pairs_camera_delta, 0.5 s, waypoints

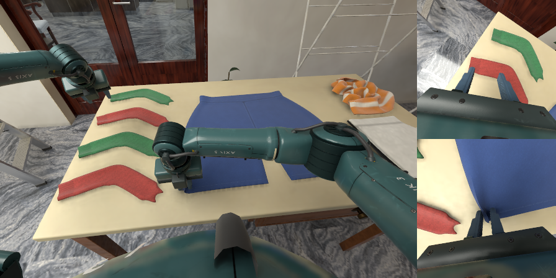R -69 134 535, 3 63 78, 99 -12 5, 17. L -385 -147 647, -22 20 96, 90 -33 27, 52. Base. Head 6 46. Camera 643, 0 -70 -72

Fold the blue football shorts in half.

R: position x=+6 y=+2 z=+2 rotation rx=-0.3 ry=-0.2 rz=+0.1 grip=-10 | L: position x=+0 y=+0 z=+0 | base forward=+0 left=+0 turn_left=+0.0
